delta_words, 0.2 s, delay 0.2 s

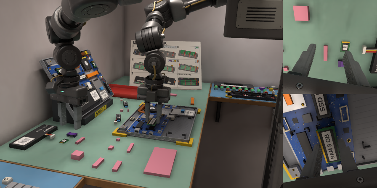R 51 356 944, 0 100 0, 96 0 -28, 29. L -212 324 805, 0 100 0, -86 0 51, 50. Base. Camera 1222, 1 27 96, 100 -3 0

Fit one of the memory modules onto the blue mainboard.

R right 1 down 15 tipaway 0 close 5 L right 0 B500500500
